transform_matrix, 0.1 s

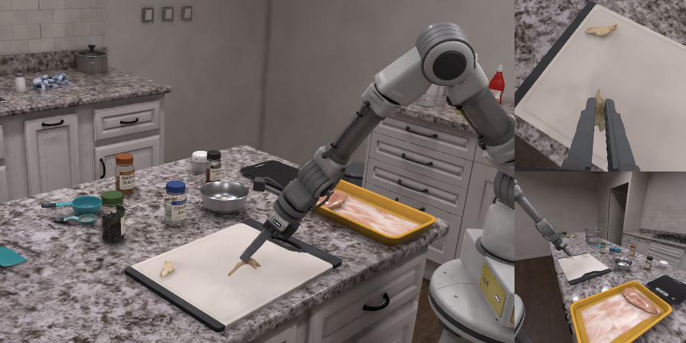R 572 -43 1005, 53 -17 -83, -30 -95 0, 11. Camera 576 1142 1639, -1 -94 -35, -100 -1 6
matrix: 0.791 -0.298 0.534 0.572 -0.247 -0.954 -0.167 -0.043 0.560 0.000 -0.829 1.005; gripper: 0.011

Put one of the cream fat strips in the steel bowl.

matrix: 0.777 -0.348 0.525 0.578 -0.288 -0.938 -0.194 -0.087 0.560 0.000 -0.829 1.028
